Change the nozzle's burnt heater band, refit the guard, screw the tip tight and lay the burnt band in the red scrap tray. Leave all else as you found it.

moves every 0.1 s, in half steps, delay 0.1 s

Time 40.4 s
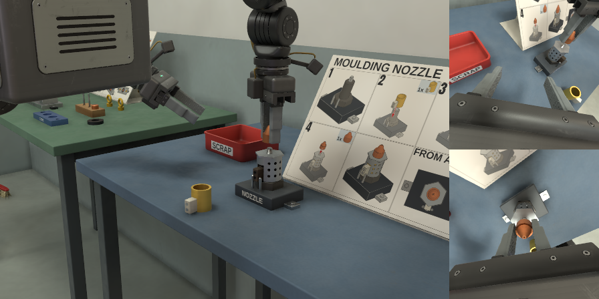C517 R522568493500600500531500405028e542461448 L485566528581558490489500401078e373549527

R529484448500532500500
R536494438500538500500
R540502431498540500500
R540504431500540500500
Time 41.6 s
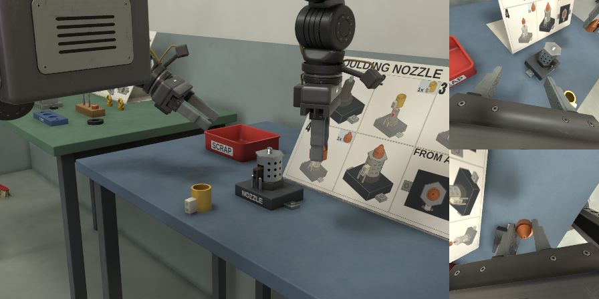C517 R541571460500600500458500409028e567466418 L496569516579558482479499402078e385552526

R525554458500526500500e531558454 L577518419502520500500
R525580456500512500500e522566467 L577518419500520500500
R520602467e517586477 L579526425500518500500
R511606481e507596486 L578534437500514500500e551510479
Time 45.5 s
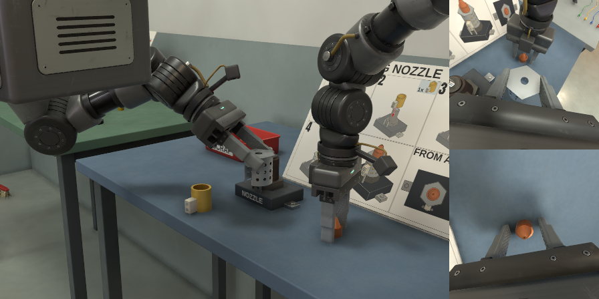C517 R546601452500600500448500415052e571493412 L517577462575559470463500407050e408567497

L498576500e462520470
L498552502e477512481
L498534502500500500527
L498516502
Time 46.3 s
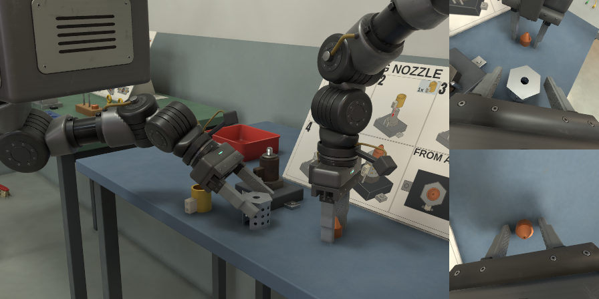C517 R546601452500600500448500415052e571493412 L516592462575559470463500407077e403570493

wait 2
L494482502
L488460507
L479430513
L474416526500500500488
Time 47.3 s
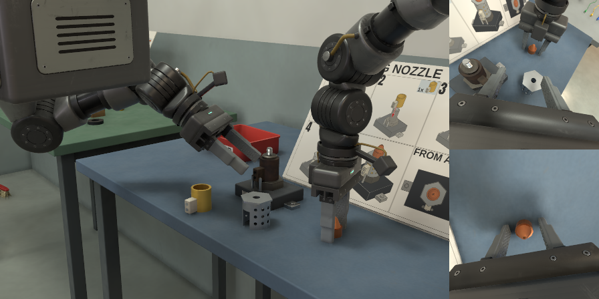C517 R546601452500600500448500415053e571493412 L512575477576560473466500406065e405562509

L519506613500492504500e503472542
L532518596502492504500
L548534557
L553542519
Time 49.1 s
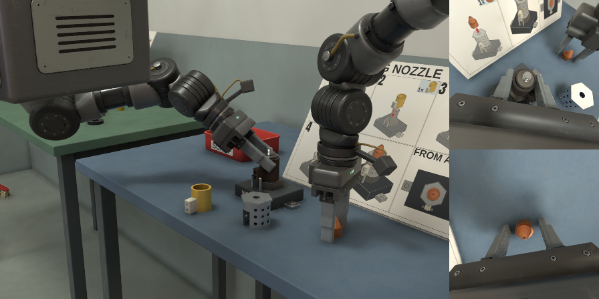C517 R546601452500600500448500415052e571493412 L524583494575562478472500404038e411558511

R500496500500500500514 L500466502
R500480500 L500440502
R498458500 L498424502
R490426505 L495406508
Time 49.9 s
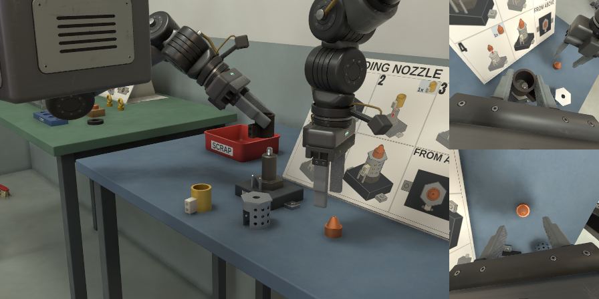C517 R540583455500600501454501411066e571480414 L518562501576562480474500403038e413549522

R411474546500460500500 L424506593500490500500e416496534
R401476551498458500500 L426510593500490500500
R401478549498458500500 L428512591500490500500
R403476548500458500500 L428510589500490500500
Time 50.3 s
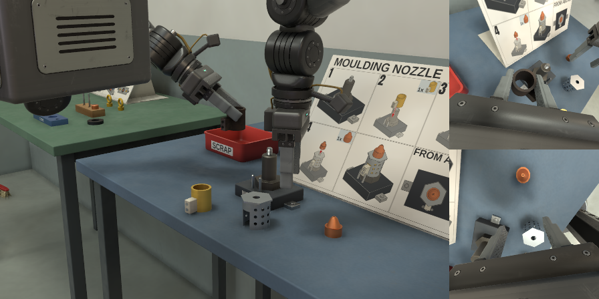C517 R523578464500600500479500402066e562478429 L505563519577562485481500402038e397548528

R403478548500458500500 L428510589500490500500
R403476548500458500500e427478581 L429510587500492500500
R401478549500458500500 L433510582500492500500e432488508
R403478548500456500500 L446508568500492500500
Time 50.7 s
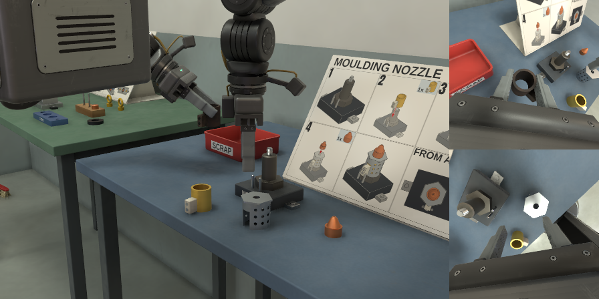C517 R505574473500600500507500400066e549474445 L491565535578562489486500401038e382545532

R409484544500458500500 L463506545
R426502537500466502500 L481502523
R444524528500476502500
R467542516
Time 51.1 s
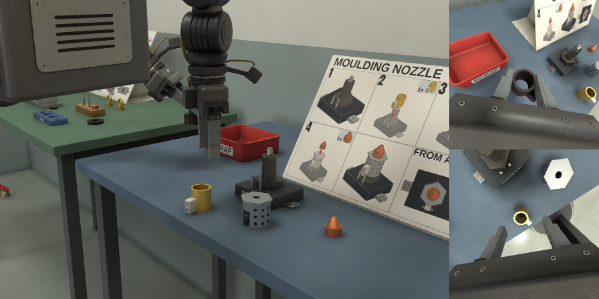C517 R490574480500600500530500405066e536475455 L486566542578562491489500401038e377544532

R485546509
R498532500
hold
hold
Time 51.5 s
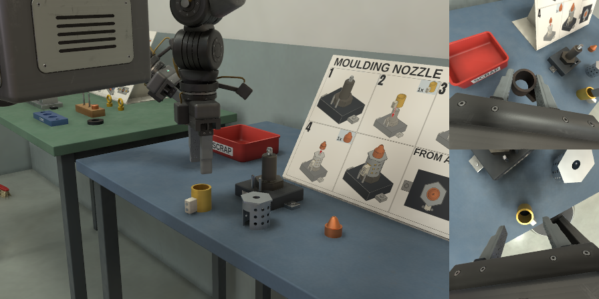C517 R488580481500600500531500405066e534480457 L486566542578562491489500401038e377544532

hold
hold
R500520500500498500500
R500542500
R500564498500498500500
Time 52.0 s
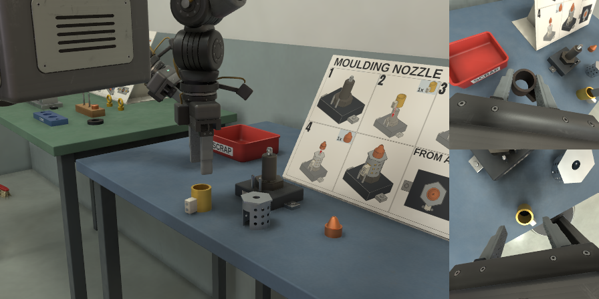C517 R488582481500600500532500405066e533482457 L486566541578562491489500401038e377544532

R500572498
R500562498
R500544500
R500522500
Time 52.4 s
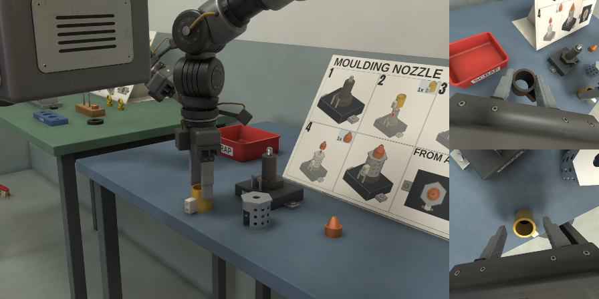C517 R488595481500600500533500405066e532491457 L486566542578562491489500401038e377544532

hold
hold
R500498500502500500460
R500498500500500500460
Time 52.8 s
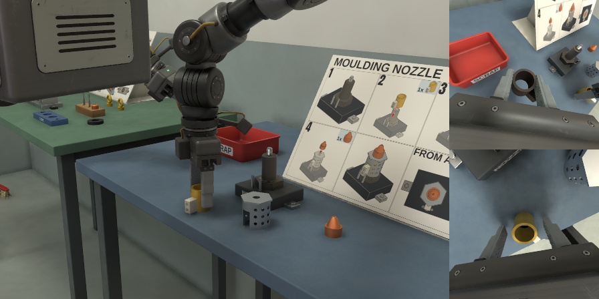C517 R488597481500600500533500405066e532492457 L486566541578562491489500401038e377544532

R500498500500500500460
R500500500500500500460
R500500500500500500461
hold
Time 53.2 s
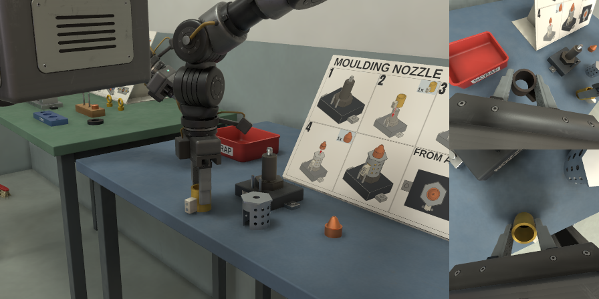C517 R488596481500600500533500405038e532492457 L486566541578562491489500401038e377544532

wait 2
R500480500
R502456500
R514424505
R531406510
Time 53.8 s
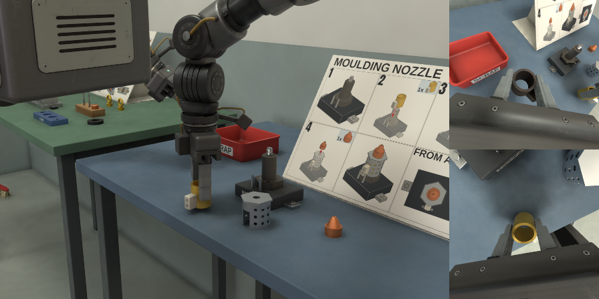C517 R488592481500600500533500405038e533487457 L486566542578562491489500401038e377544532

R558406522500506500500
R580422531500514500500
R597440540500516500500
R603448543500516500500
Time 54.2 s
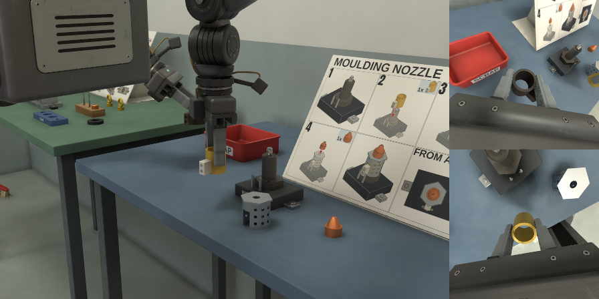C517 R502574487500600500526500404038e541474451 L486566541578562491489500401038e377544532

R603456541500516500500
R597462538500516500500
R570490528
R539514516
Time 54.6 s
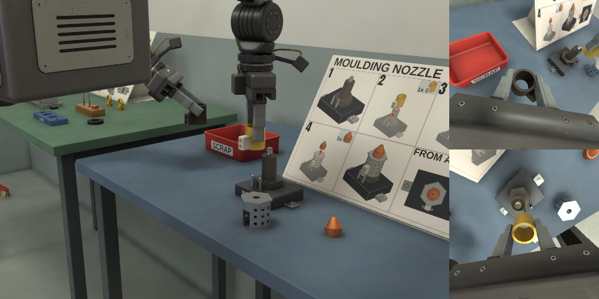C517 R519567494499600500517500402038e546469447 L486566541578562491489500401038e377544532

R514524505
hold
hold
hold
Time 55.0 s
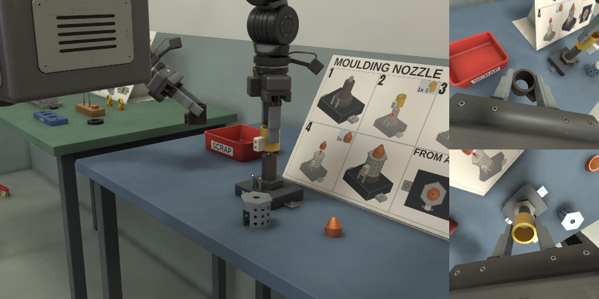C517 R521571495500600500517500402038e546472447 L486566542578562491489500401038e377544532

hold
hold
R500508500
R500516498
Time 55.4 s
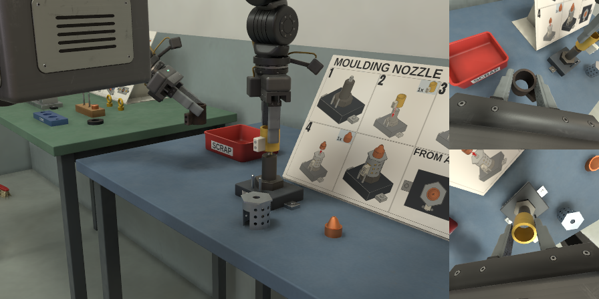C517 R521571495500600500517500402038e546472447 L486566542578562491489500401038e377544532

R500524498
R500526500
R500536500
R500546500
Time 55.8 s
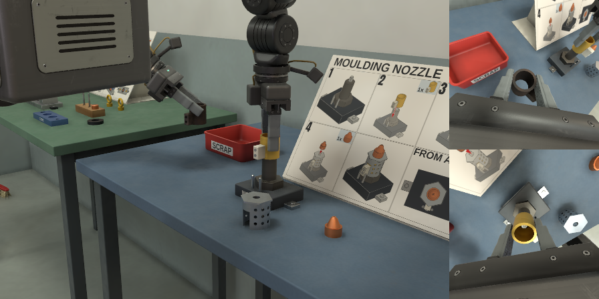C517 R521576495500600500517500402038e546476448 L486566541578562491489500401038e377544532

R498548500
R500540500
R500530500
R500524500
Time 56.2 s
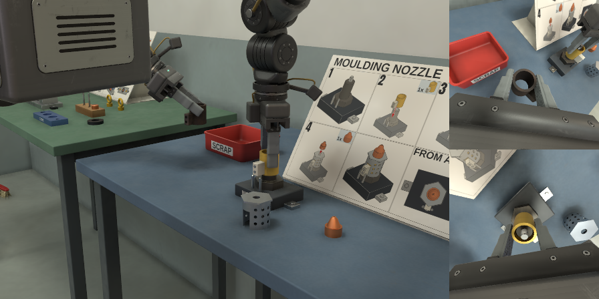C517 R521585495500600500517500402038e545482449 L486566541578562491489500401038e377544532

hold
R500506500
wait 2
R500502500500500500528
hold
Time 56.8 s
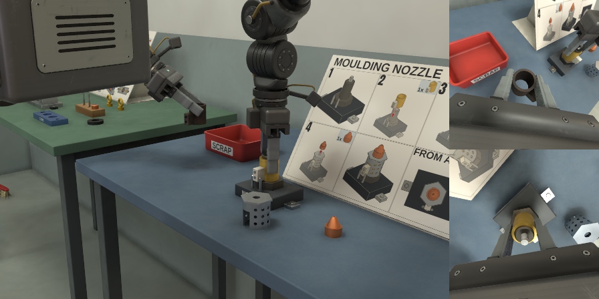C517 R521586495500600500517500402038e544483449 L486566541578562491489500401038e377544532

hold
hold
L500498500
hold
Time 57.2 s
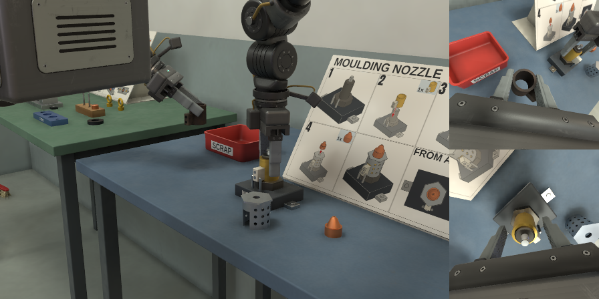C517 R521586495500600500517500402066e544483449 L486566542578562491489500401038e377544532

R500488498
R500470498
R502442494
R503414484
R502416466505510516512
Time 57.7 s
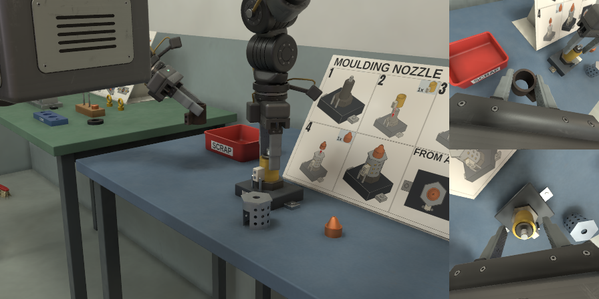C517 R521579494500600500517500402066e547476447 L486566542578562491489500401038e377544532

R497450446513526541500e601492391
R497488422516540567500e634546337
R500510406517546581500e632580303
R501514396514544585500
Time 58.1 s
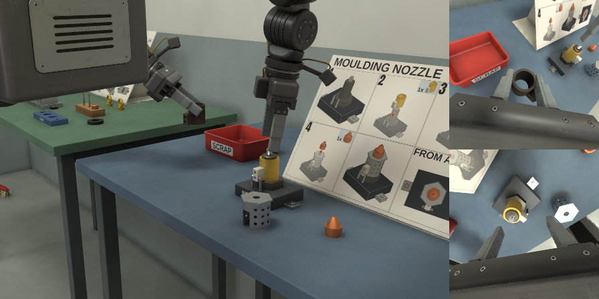C517 R520571484473596510499510401078e567480421 L486566542578562491489500401038e377544532

R499514394508542586500
R498514404503534580500
R499524422500528568500
R500536446499518550500
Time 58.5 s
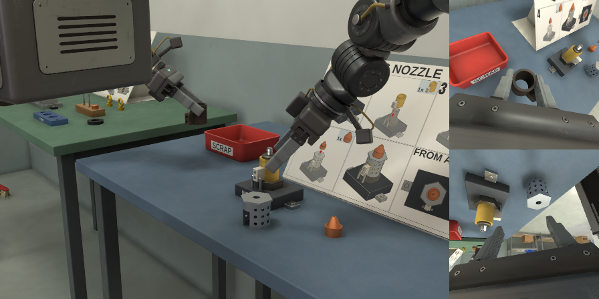C517 R521574464431567527467505406078e577497388 L486566541578562491489500401038e377544532

R502544470
R501538488501502510500
R500522498
R498508498
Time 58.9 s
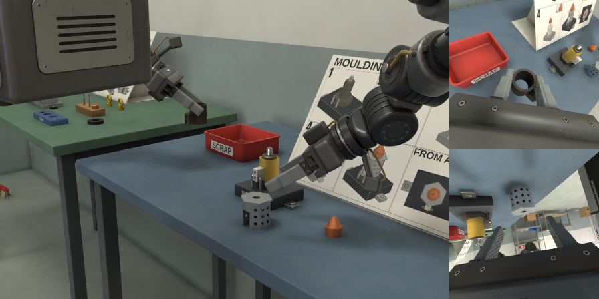C517 R521580460424558530463500407078e576504384 L486566541578562491489500401038e377544532

hold
hold
R488516505
R473530510
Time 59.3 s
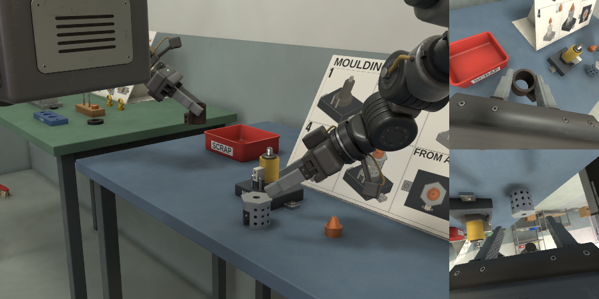C517 R521581460424558530463500407078e576504384 L486566541578562491489500401038e378544532

R455546517
R449546519
R453540517
R465526512
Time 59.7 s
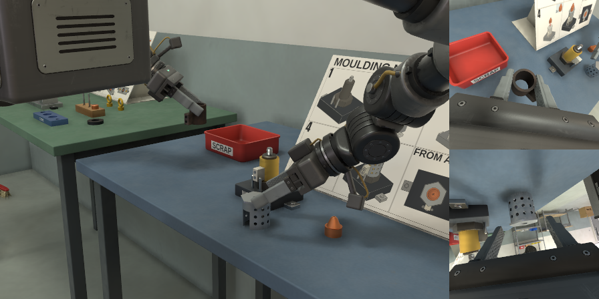C517 R512590463424558530463500407078e573511390 L486566542578562491489500401038e378544532

R482514507
R494504502
hold
R502500498500500500460
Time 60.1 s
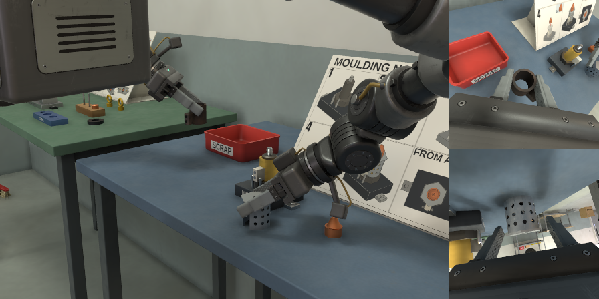C517 R510591464424558530463500407078e572513391 L486566541578562491489500401038e378544532

R500500500500500500460
R500500500500500500460
R500500500500500500460
R500500500500500500460
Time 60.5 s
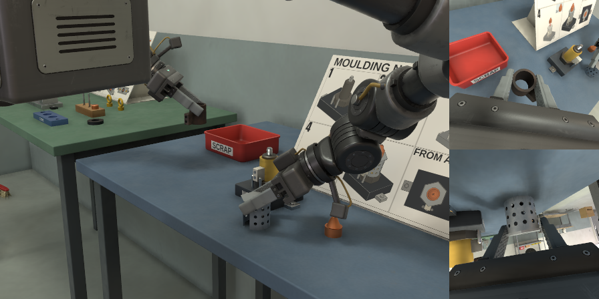C517 R510591464424558530463500407051e572513391 L486566541578562491489500401038e378544532

R500500500500500500490
R500500500500500500490
R500500500500500500490
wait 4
R500482500
R500460500
R500426500
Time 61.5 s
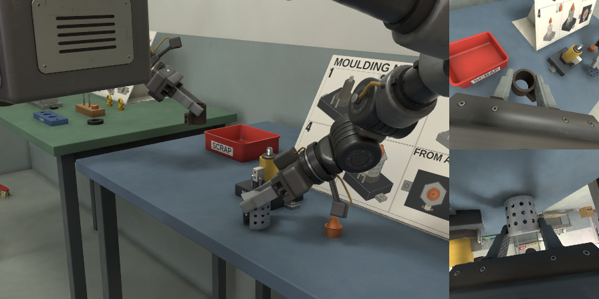C517 R510589464425558530463500407051e573511391 L486566542578562491489500401038e377544532

R500404500
R501390508
R503392520
R511408547e508444528
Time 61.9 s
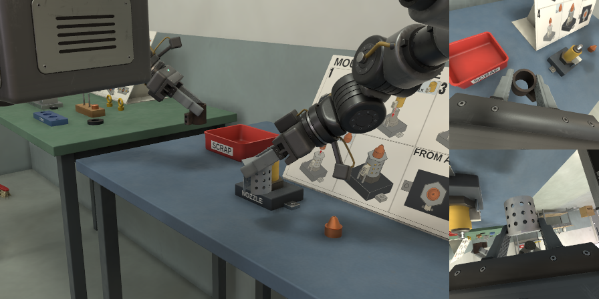C517 R510570466425558530463500407051e576502388 L486566541578562491489500401038e378544532

R519430573
R524460597
R525482609
R527500608
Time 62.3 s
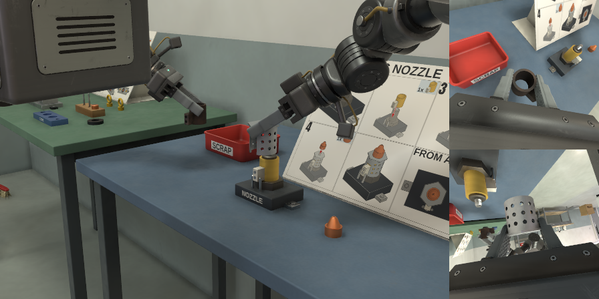C517 R514561482424558529464500407051e574495401 L486566542578562491489500401038e378545532

R524506599
R516520565
R508528532
R503526508
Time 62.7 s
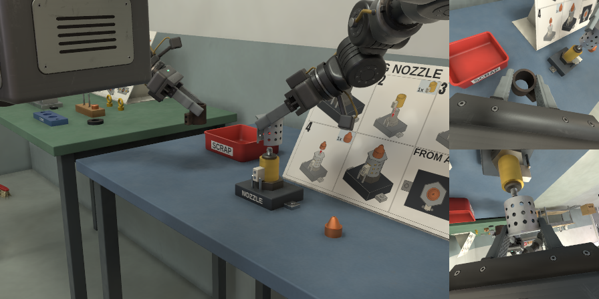C517 R518564496424558530463500407051e570497414 L486566542578562491489500401038e378545532

hold
hold
hold
hold
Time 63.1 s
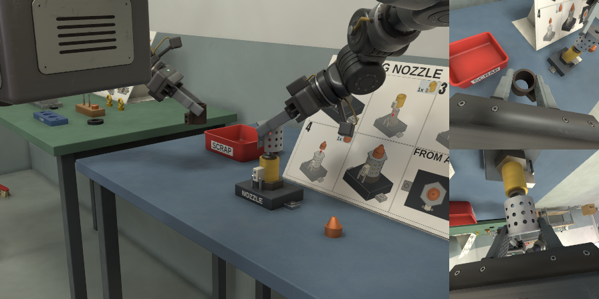C517 R518565496424558530463500407051e569498414 L486566542578562491489500401038e378545532

R500510500
R500524500
R498538498
R498540498
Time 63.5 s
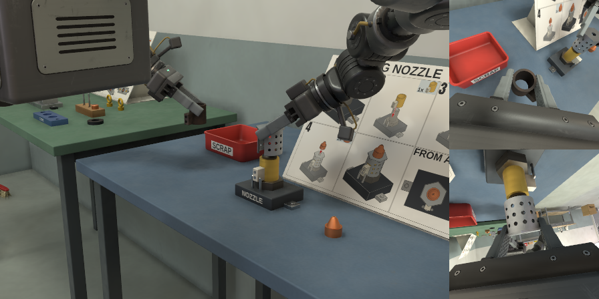C517 R518569496424558530463500407051e568500415 L486566541578562491489500401038e378545532

R500542498
R500538500
R500532500
R500526500
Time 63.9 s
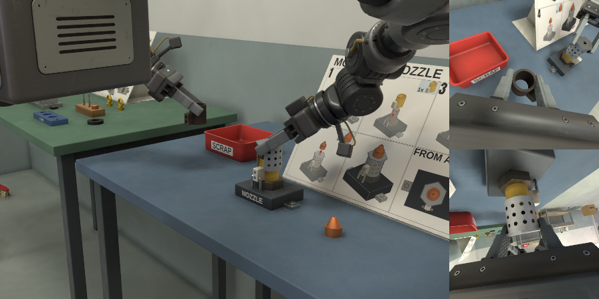C517 R518577496424558530463500407051e566504417 L486566542578562491489500401038e378545532

R502522500
R500524498
R498516498
hold
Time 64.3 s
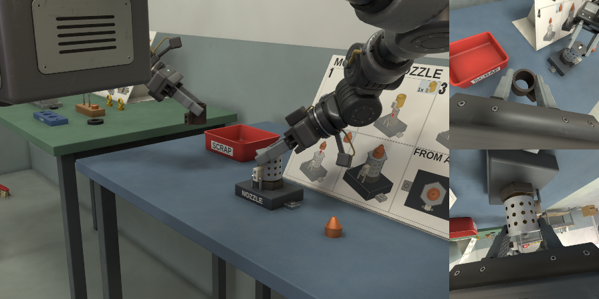C517 R518581496424558530463500407051e565506417 L486566542578562491489500401038e378545532

hold
R500502498500500500527
hold
R500502500
hold
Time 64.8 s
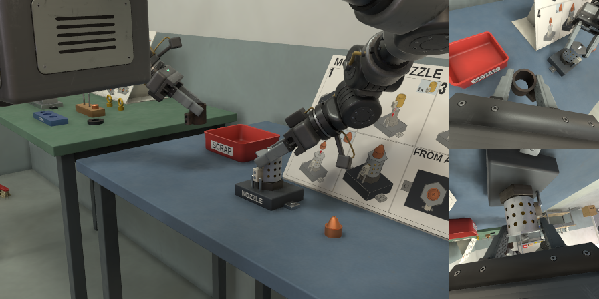C517 R518581496424558530463500407078e565507417 L486566542578562491489500401038e378545532

hold
hold
R502496498
R510480495
R523460488
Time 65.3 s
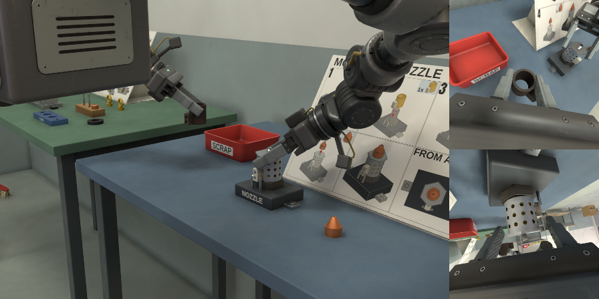C517 R518580496424558530463500407078e566506417 L486566542578562491489500401038e378545532

R544434473
R559424454496502496500
R562448436475514480500
R555488416451528459500
